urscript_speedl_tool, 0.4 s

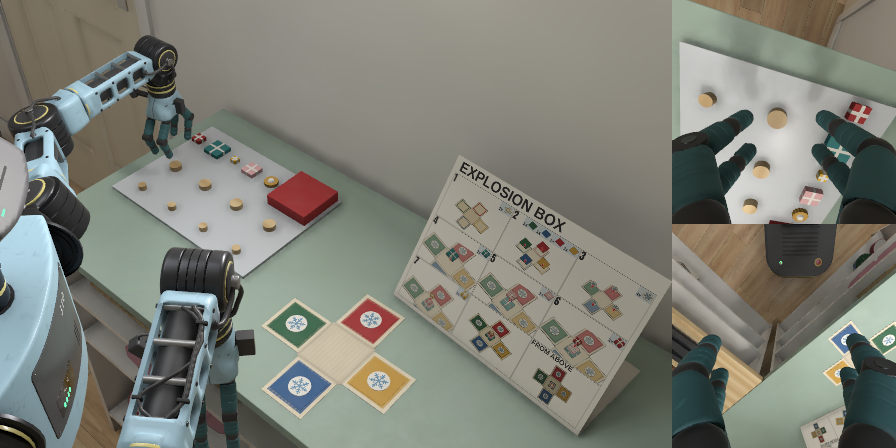R -148 828 564, -1 100 0, -10 0 100, 112, tips 19 -66 131, 19 66 131, -19 66 131, -19 -66 131. L -368 1045 1390, 0 100 1, 42 -1 91, 57, tips 19 37 131, 19 -36 131, -19 -36 131, -19 36 131. Base. Camera 1121, 0 68 73, 100 0 0

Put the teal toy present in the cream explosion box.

speedl(in_tool([0.005, 0.008, -0.002, 0.00, 0.00, 0.00]), a=5) # right
rq_move(0) # right
set_thumb([0.000, 0.000, 0.000]) # right
set_index([0.000, 0.000, 0.000]) # right
set_middle([0.000, 0.000, 0.000]) # right
set_ring([0.000, 0.000, 0.000]) # right
speedl(in_tool([0.007, 0.002, 0.004, 0.00, -0.01, 0.00]), a=5) # left
rq_move(124) # left
set_thumb([0.000, 0.000, 0.000]) # left
set_index([0.000, 0.000, 0.000]) # left
set_middle([0.000, 0.000, 0.000]) # left
set_ring([0.000, 0.000, 0.000]) # left
set_base([-0.166, 0.182, -0.428])
